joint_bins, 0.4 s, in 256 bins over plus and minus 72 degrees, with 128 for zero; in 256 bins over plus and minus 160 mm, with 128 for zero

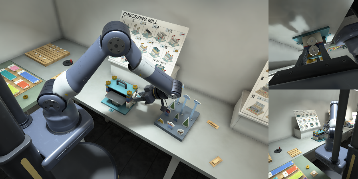R joints 53 50 78 28 95 29, 368 -232 80, -1 77 -64, -100 -1 0, 44. Torso joints 454. Base. Camera -202 -535 702, 65 38 -66, 54 -84 5

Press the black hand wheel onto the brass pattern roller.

124 117 127 124 133 132 102 128 128 128 128
